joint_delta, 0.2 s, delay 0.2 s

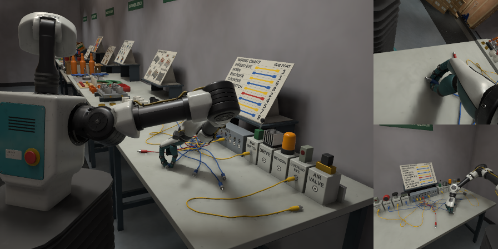R joints -21 110 110 -35 38 95, 404 -269 15, 0 0 -100, 28 96 0, 9, tips 14 33 125, 24 58 125, 6 58 125, -10 40 61, -21 39 55. Torso joints 193. Base. Camera -645 -580 522, 93 21 -29, 23 -97 3

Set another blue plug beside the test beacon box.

R562483503464551555491t504523491i498489496m499490495r500500497l500501497 B500500500
